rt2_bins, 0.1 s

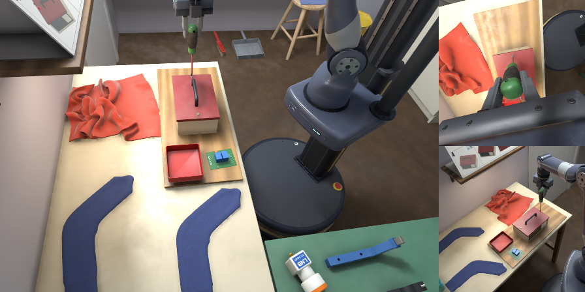R 415 -331 282, 2 -1 -100, -95 31 -2, 32. Base. Camera 857 418 843, -38 -47 -80, -83 55 8

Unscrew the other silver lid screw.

0 128 128 128 127 129 172 253 128 128 128
